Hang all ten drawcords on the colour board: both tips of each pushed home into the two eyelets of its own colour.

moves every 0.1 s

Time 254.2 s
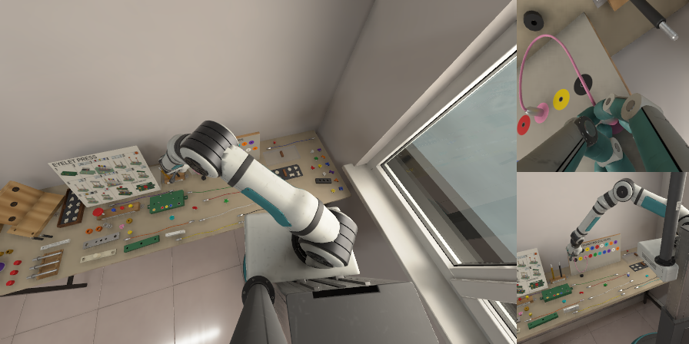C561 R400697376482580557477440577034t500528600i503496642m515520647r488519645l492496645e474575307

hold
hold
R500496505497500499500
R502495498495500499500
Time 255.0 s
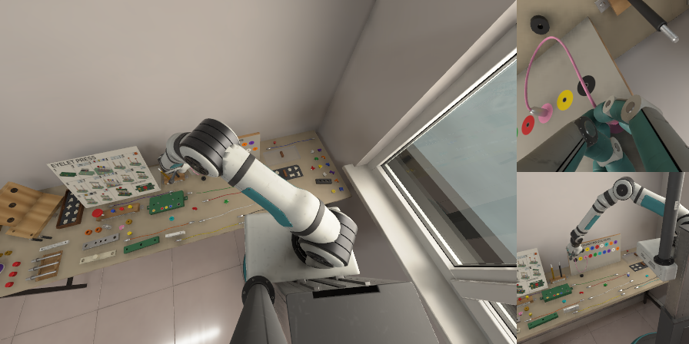C561 R401696373483583554477444579032t500528600i502497641m514518644r485516647l491499645e476573305

Rm500499500r500501499
Rm501504503r502506500
Ri514498506m502505503r500506500l491497500
Rm501504502r499504500
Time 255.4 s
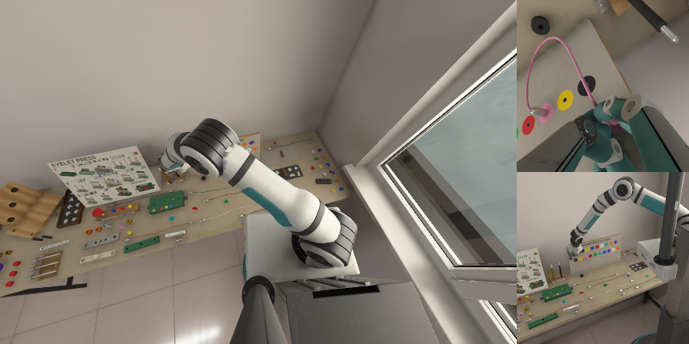C561 R401696373483583554477444579036t500528600i505496642m515520646r485520647l490499644e476573305

Rl493497501
Rl497498502
hold
hold
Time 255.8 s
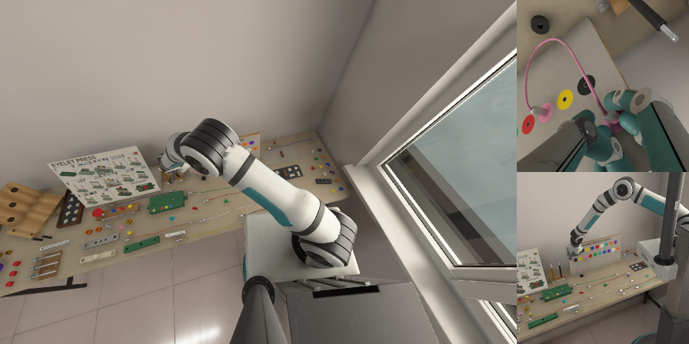C561 R401696373483583554477444579037t500528600i515495647m515521647r485521647l484496646e476573305

hold
hold
Rl501499501
hold
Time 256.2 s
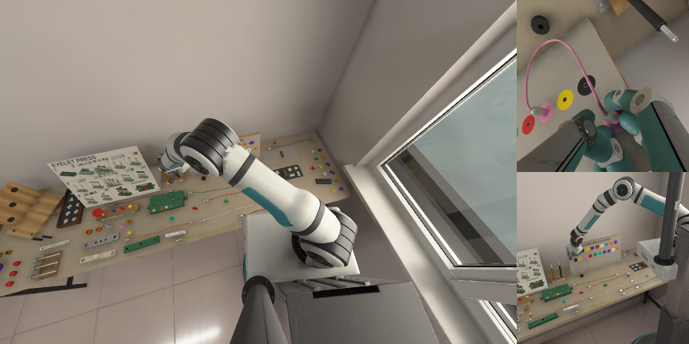C561 R401696373483583554477444579038t500528600i515495647m515521647r485521647l484495647e476573305

hold
hold
hold
hold
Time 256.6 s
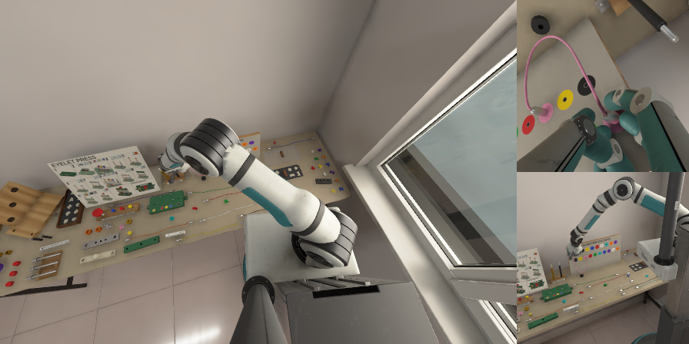C561 R401696373483583554477444579037t500528600i515495647m515521647r485521647l485495647e476573305

hold
hold
hold
R504494489
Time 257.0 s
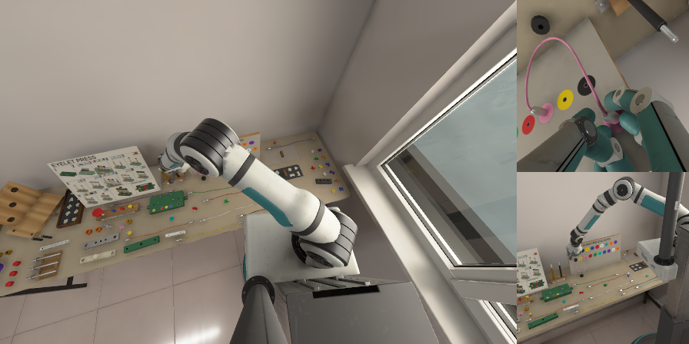C561 R401696373483583554477444579038t500528600i515495647m515521647r485521647l485495647e476573305

R508490479500499500500
R514491478498493498500
R520498482495486496500
R520506484493481495500
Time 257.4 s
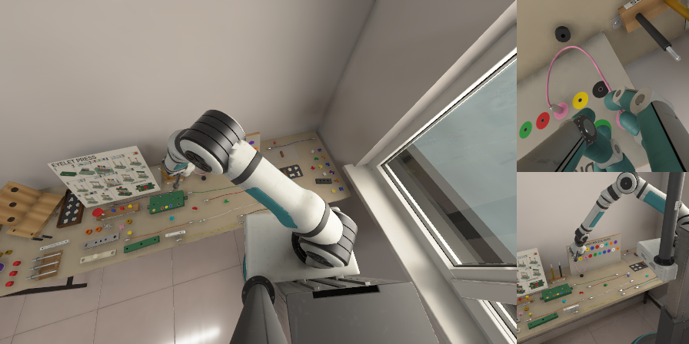C561 R407694364479586547463449577038t500528600i515495647m515521647r485521647l485495647e480565302

R517512483493478495500
R513513481494478495500
R511512479494480494500
R509511478495481494500
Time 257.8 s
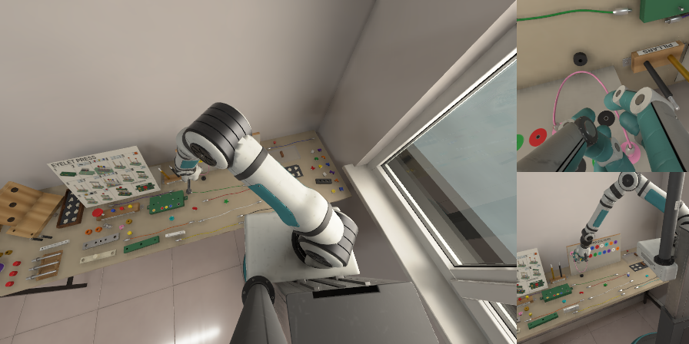C561 R412700356475591532436460566038t500528600i515495647m515521647r485521647l485495647e482562304

R508510479496482495500
R508510481496483495500
R508510482496483495500
R508512483496481495500
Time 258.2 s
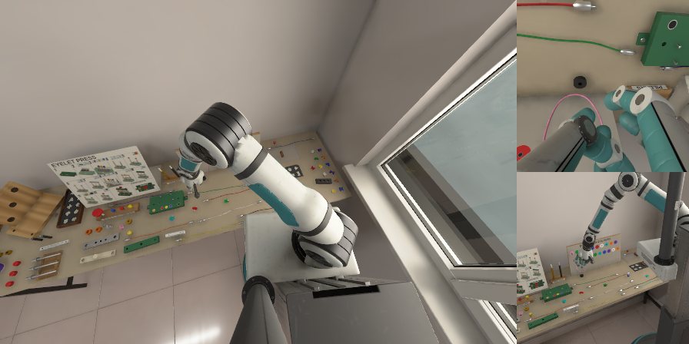C561 R415705348475595520418468548038t500528600i515495647m515521647r485521647l485495647e482563305

R509514483496480494500
R509515482496478493500
R509516481496476492500
R510518482497474491500
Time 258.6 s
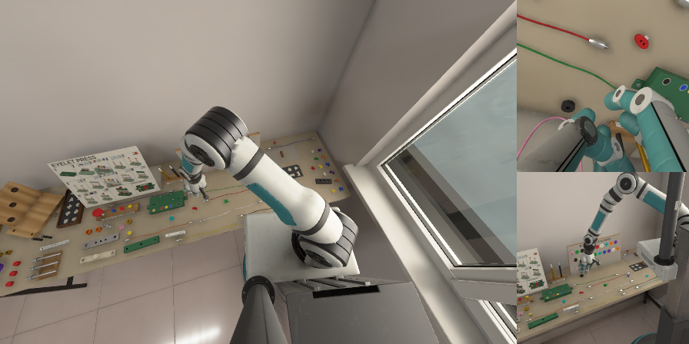C561 R419713340482598507404481519037t500528600i515495647m515521647r485521647l485495647e481566306

R510520483497473490500
R509519484498474491500
R508516486499477492500
R506513488500481493500
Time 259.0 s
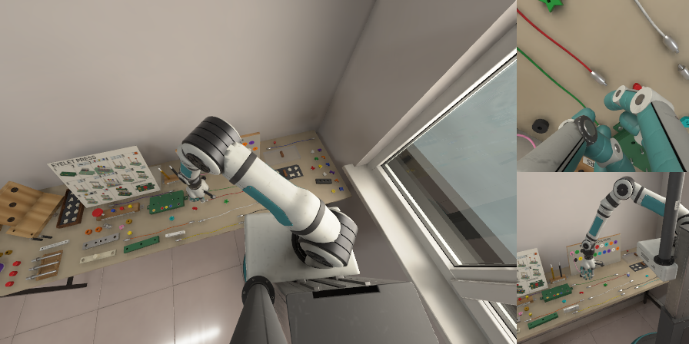C561 R423721333494600500402494483038t500528600i515495647m515521647r485521647l485495647e477573306

R505510490500486495500
R504507493500490497500
hold
hold
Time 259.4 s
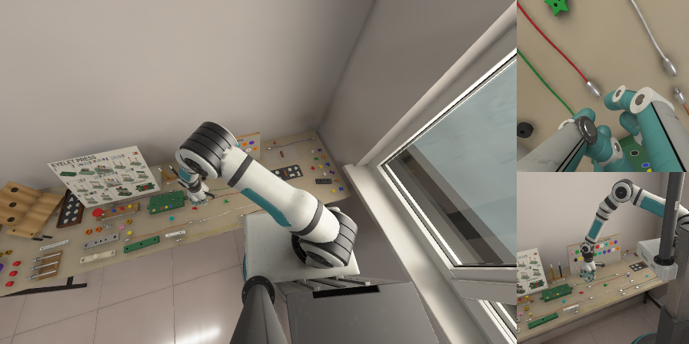C561 R424724331498600499404498471037t500528600i515495647m515521647r485521647l485495647e475576305

hold
R503508504500501499500
R505518509500502499500
R506524512501503500500
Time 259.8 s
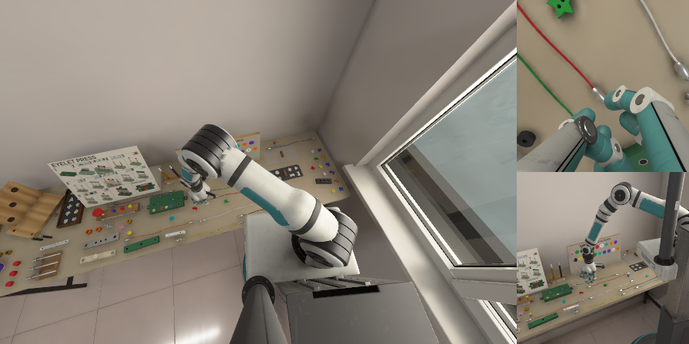C561 R425730334499600499404499473038t500528600i515495647m515521647r485521647l485495647e474579307

R506525511
R504525507500501500500
R503523503500501500500
R501518501
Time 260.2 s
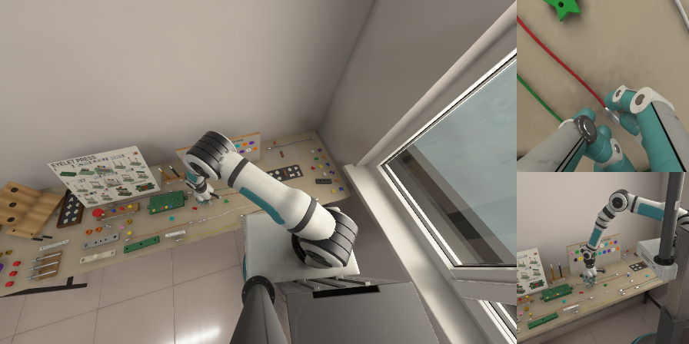C561 R426741337499600500403499475038t500528600i515495647m515521647r485521647l485495647e472589311

R501511500
R501505499
hold
hold
hold
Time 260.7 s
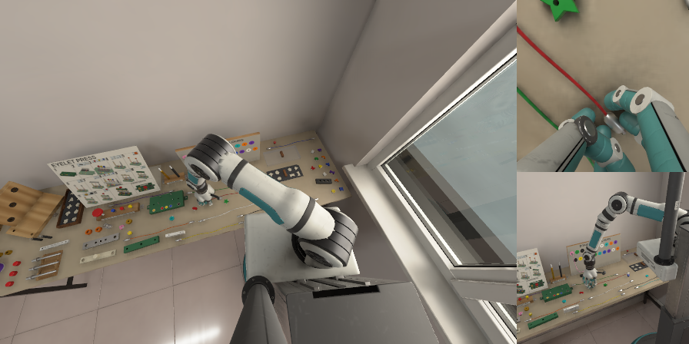C561 R426743337499600500403499475038t500528600i515495647m515521647r485521647l485495647e471592311

hold
hold
R500499500
hold
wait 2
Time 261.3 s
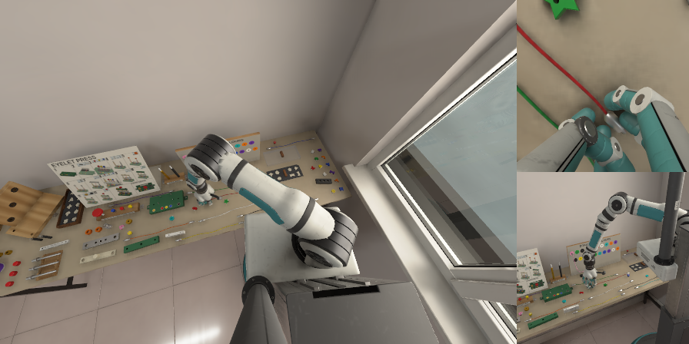C561 R426743337499600500403499475037t500528600i515495647m515521647r485521647l485495647e471592311

Rm494492500r506492500
hold
hold
Rm495493499r505493499
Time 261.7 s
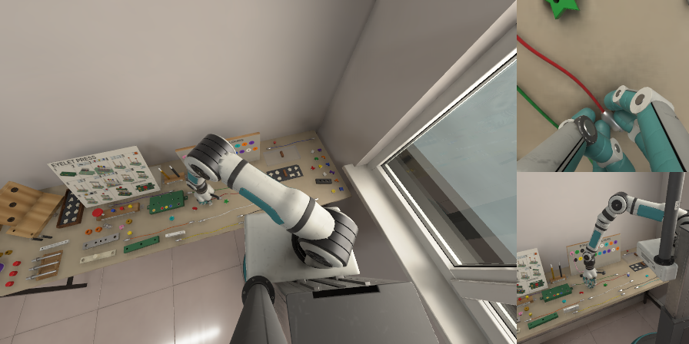C561 R426743337499600500403499475028t500528600i515495647m512515648r488515648l485495647e471592311

Rm493493497r508493497
R501499499m491492495r510492496
Rm489494494r512495495
Rm487498494r513498494
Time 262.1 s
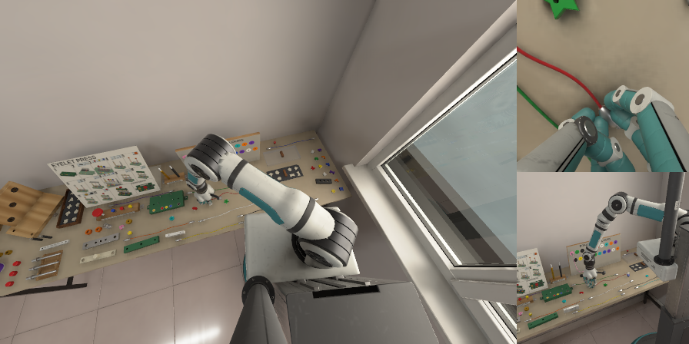C561 R426743337499600500403499475022t500528600i515495647m511509647r489509647l485495647e471592311

Rm486503495r513504495
hold
hold
hold
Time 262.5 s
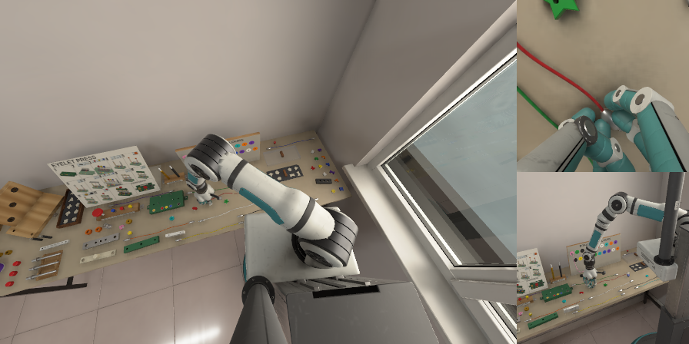C561 R426743337499600500403499475026t500528600i515495647m511514647r489514647l485495647e471592311

hold
R501487499
R501474499
R503462499500502500500
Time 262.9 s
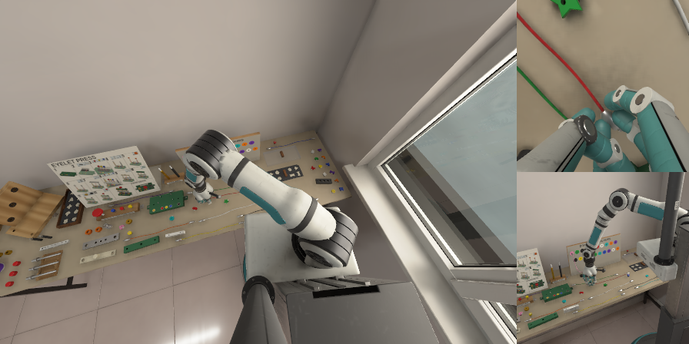C561 R426736337499600500403499475026t500528600i515495647m511514647r489514647l485495647e472587310

R506454499500504500500
R511450500500509501500
R518452502500514502500
R523456503499519503500
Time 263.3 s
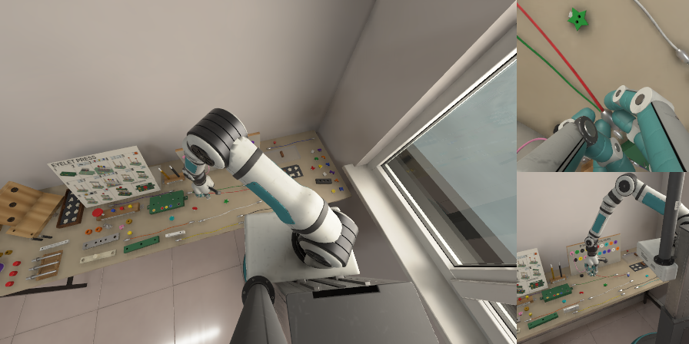C561 R432715338496600500400496492026t500528600i515495647m511514647r489514647l485495647e480569308

R525458503499522504500
R525459503500523504500
R525460503501523503500
R525460503501523503500
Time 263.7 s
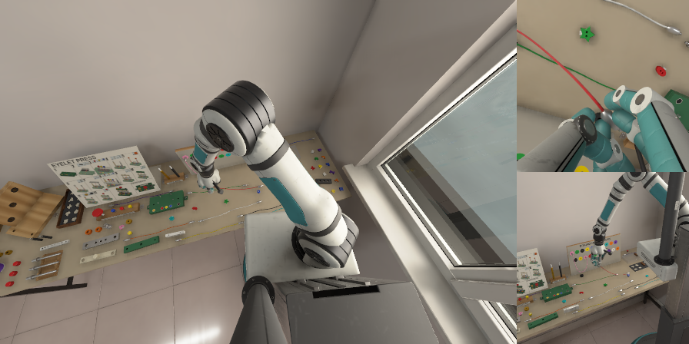C561 R442697340491600503404490526026t500528600i515495647m511514647r489514647l485495647e493552305

R525460503501523503500
R524460503501523503500
R524460504502523503500
R523460503502523503500
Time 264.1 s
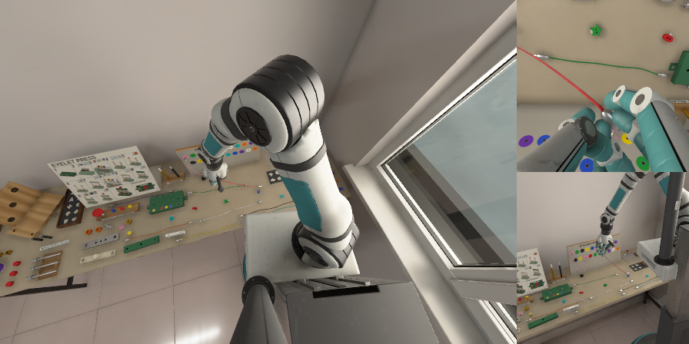C561 R452680342487599509420484558026t500528600i515495647m511514647r489514647l485495647e507539298

R523459503502523503500
R521458506502523502500
R518457508502522502500
R513455512501520501500
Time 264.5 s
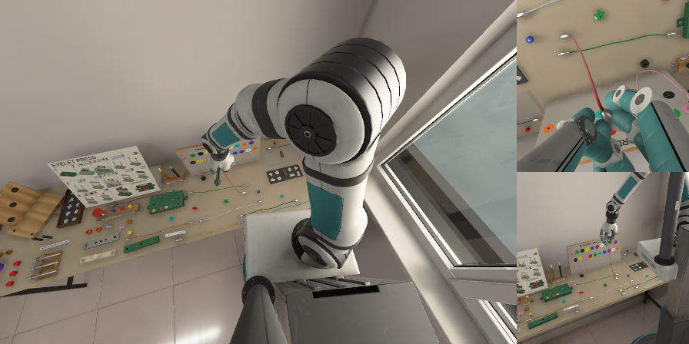C561 R460662346488598516444479581026t500528600i515495647m511514647r489514647l485495647e521530288

R507454516500518500500
R501457519498514500500
R496462519497510500500
R494469517497507500500
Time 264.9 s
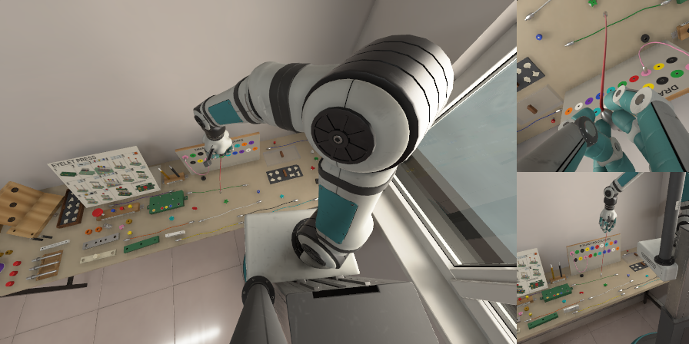C561 R459644354491598516461482590026t500528600i515495647m511514647r489514647l485495647e528528284

R495476514498505500500
R498487507
R500495501
R501499499500500500500
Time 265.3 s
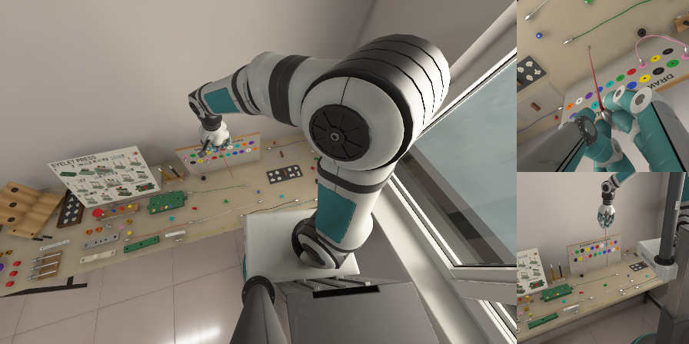C561 R458639356491599514464483592026t500528600i515495647m511514647r489514647l485495647e527528284

hold
hold
hold
hold
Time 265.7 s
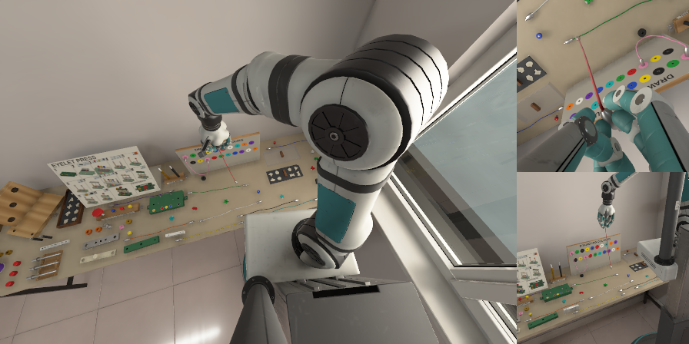C561 R458639356491599514464484592026t500528600i515495647m510514647r490514647l485495647e527528285

hold
hold
hold
R502500499
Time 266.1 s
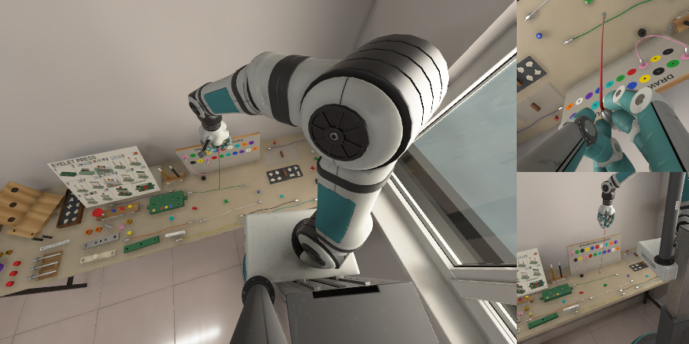C561 R458639356491599514464484592026t500528600i515495647m510514647r490514647l485495647e527528285

R502503499e499504501
R501509499e499511501
R501517499e499518501
R501523499e498521502
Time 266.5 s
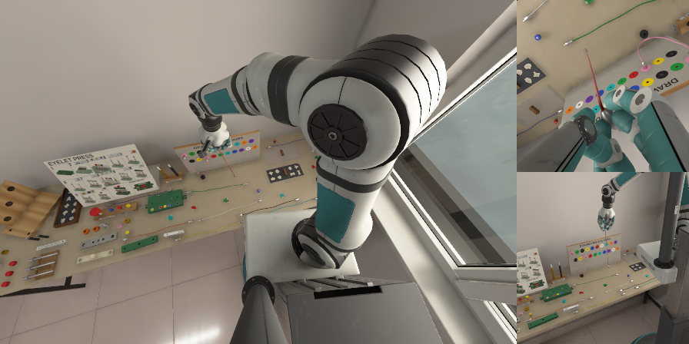C561 R458640356491599514464484592026t500528600i515495647m510514647r490514647l485495647e527527285

R502524500e498521502
R502521500e499520501
R501518499e500520500
R501517499e500520500
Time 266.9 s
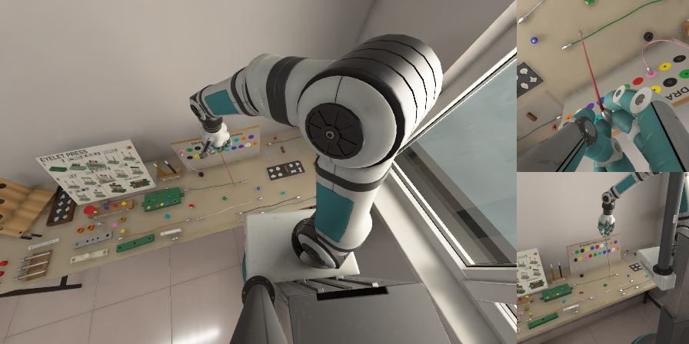C561 R458641356491599514464484592026t500528600i515495647m510514647r490514647l485495647e527527285

R501516499e501520499
R501511499e502518498
R501504499
hold
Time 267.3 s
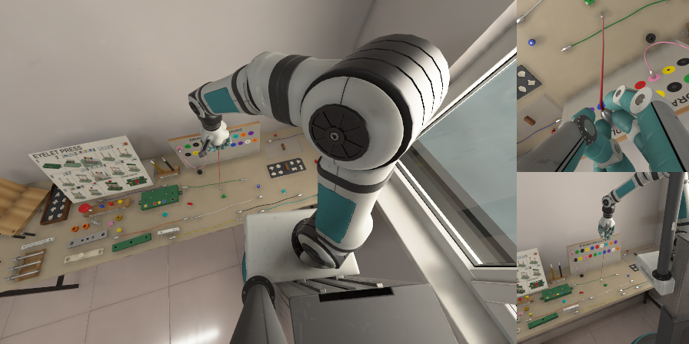C561 R458639356491599514464483592026t500528600i515495647m510514647r490514647l485495647e527528285

hold
hold
hold
hold
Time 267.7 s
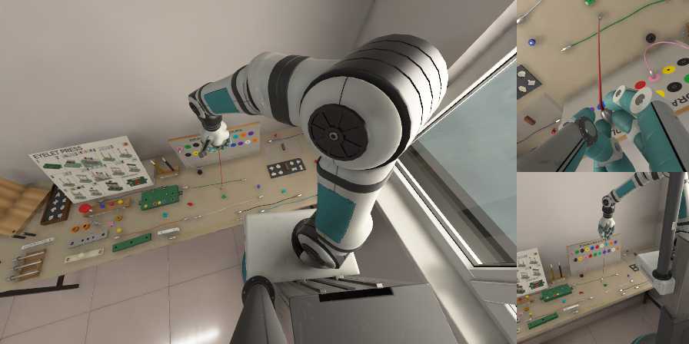C561 R458640356491599514464484592026t500528600i515495647m510514647r490514647l485495647e527528285

R501499501
R499497509501500500500
R497496517503501499500
R496498522503503499500
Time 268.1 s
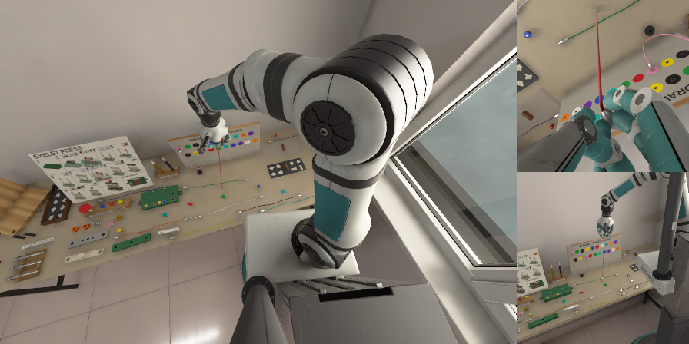C561 R457639362492598517465482592026t500528600i515495647m510514647r490514647l485495647e526529287

R495500523502505499500
R493505519500504500500
R489509515499503500500
R487511512498502499500
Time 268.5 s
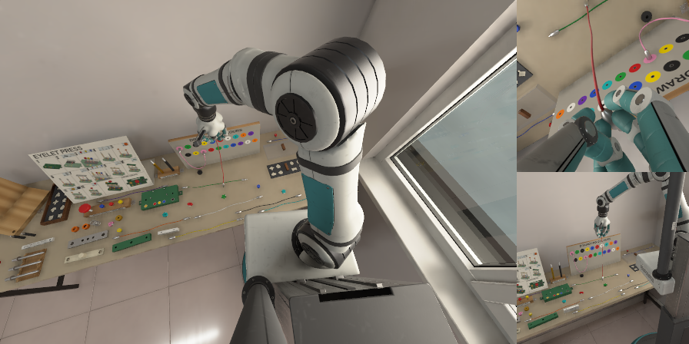C561 R452642370495598516470483594026t500528600i515495647m510514647r490514647l485495647e520532293

R485512510498502499500
R485511508498501500500
R483510508498501500500
R480510508498501500500
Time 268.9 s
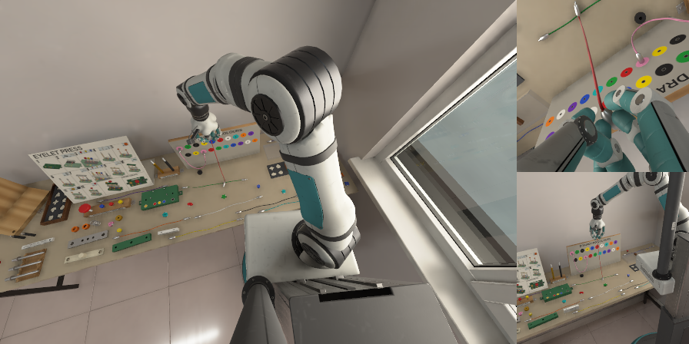C561 R445647374496599513472487595026t500528600i515495647m510514647r490514647l485495647e512538300

R475511507498501500500
R470510506499500500500
R468508505499500500500
R473505504499500500500
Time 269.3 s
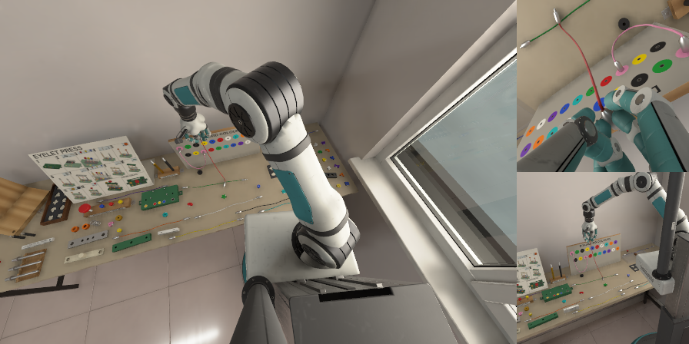C561 R431652377497599510472489596026t500528600i515495647m510514647r490514647l485495647e503546306

R481503502
R491500500
hold
hold
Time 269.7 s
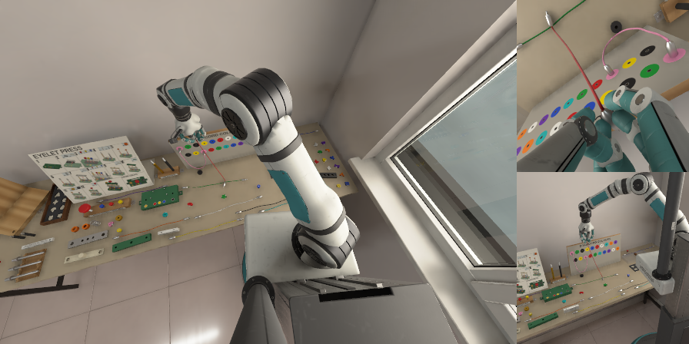C561 R427652377497599510472490595026t500528600i515495647m510514647r490514647l485495647e499549308

R501499499
hold
hold
hold
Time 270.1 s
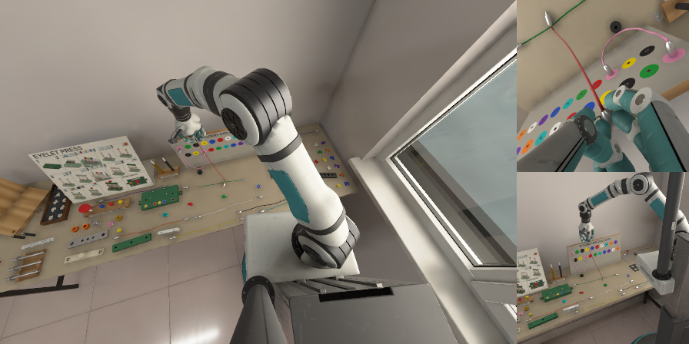C561 R427652377497599510472489595026t500528600i515495647m510514647r490514647l485495647e499549308

hold
R499501508498499499500
R496503518496499499500
R495507522495500499500
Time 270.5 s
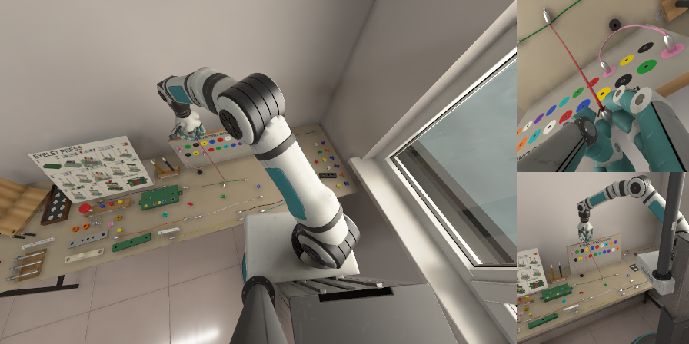C561 R426654383498600506471494596026t500528600i515495647m510514647r490514647l485495647e497553312

R496509518496500499500
R498510510
R500508503
R501504499
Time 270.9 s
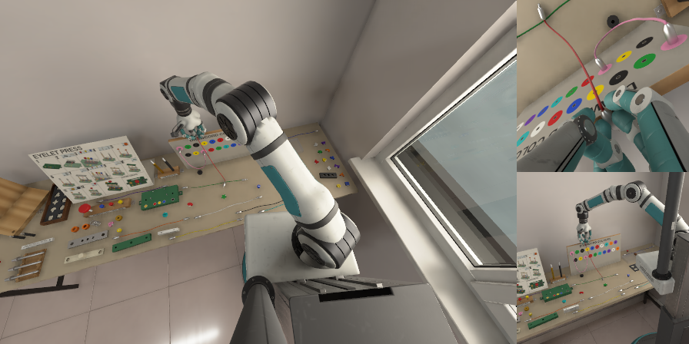C561 R425658386499600503471497596026t500528600i515495647m510514647r490514647l485495647e494560317

hold
hold
hold
hold
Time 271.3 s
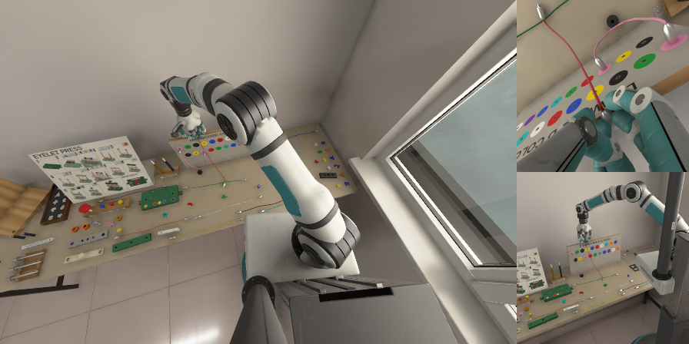C561 R424658386499600504471496596026t500528600i515495647m510514647r490514647l485495647e494560317

hold
Rm506508500r494508500
hold
Rm506508499r494508499
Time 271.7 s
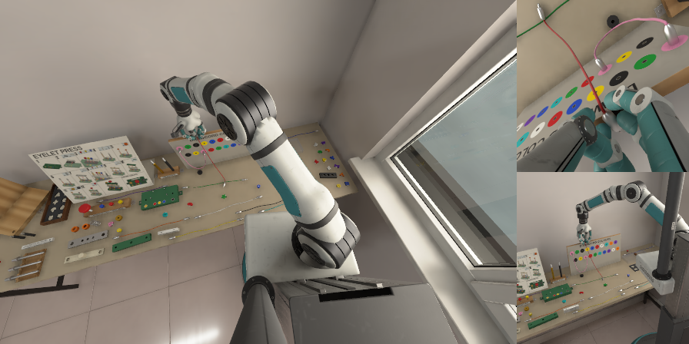C561 R425658386499600503471496596036t500528600i515495647m515520646r485520646l485495647e494560317

Rm505507500r495507500
Rm501502500r499502500
Rm499499501r501499501
hold
hold
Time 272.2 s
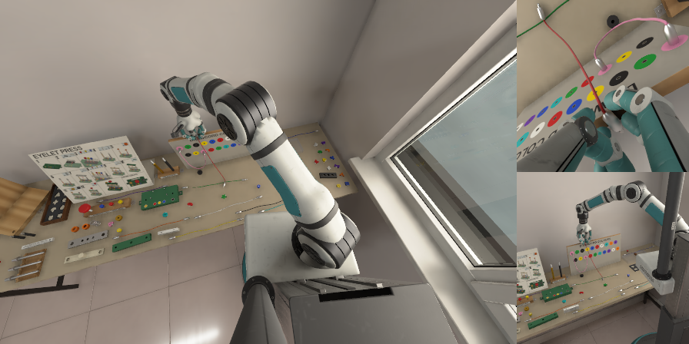C561 R425658386499600503471496596039t500528600i515495647m516522647r484522647l485495647e494560317

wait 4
R502498499
hold
hold
hold
